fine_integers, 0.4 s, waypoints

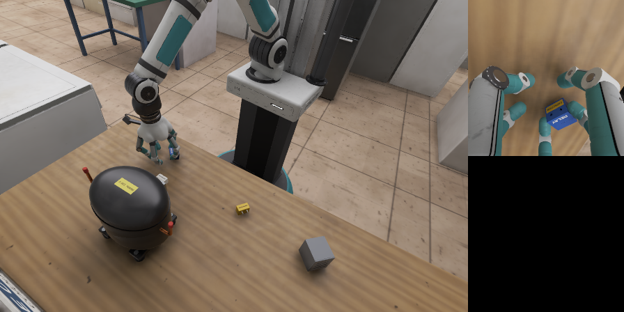R 544 -88 25, -8 7 -99, -78 61 10, 60, tips 0 -37 146, 35 -11 146, 24 30 147, -24 30 147, -35 -11 146. Base. Camera 925 414 635, -61 -35 -71, -58 81 9
54435,-8785,2505,13594,-27810,-1466,5980,0,-3682,14640,3468,-1142,14596,2377,3015,14675,-2393,3015,14653,-3477,-1147,14607,0,0,0

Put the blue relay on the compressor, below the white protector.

54452,-8753,6164,13590,-27809,-1469,5793,0,-3707,14666,3544,-1180,14648,2077,3015,14675,-1969,3067,14688,-3552,-1186,14660,-4,1,0
